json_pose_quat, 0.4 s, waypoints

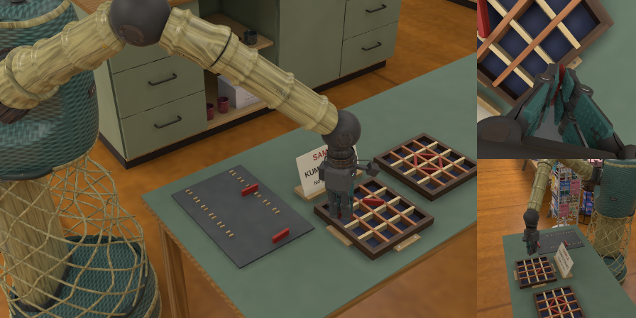R 896 -375 77, 8 -1 -100, -36 -93 -2, 7. Base. Camera 747 -1398 982, -7 80 -59, 100 7 -3
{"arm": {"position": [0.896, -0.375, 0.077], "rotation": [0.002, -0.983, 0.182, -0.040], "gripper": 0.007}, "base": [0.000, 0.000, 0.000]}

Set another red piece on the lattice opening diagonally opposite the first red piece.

{"arm": {"position": [0.972, -0.351, 0.060], "rotation": [-0.002, -0.995, 0.075, -0.059], "gripper": 0.000}}
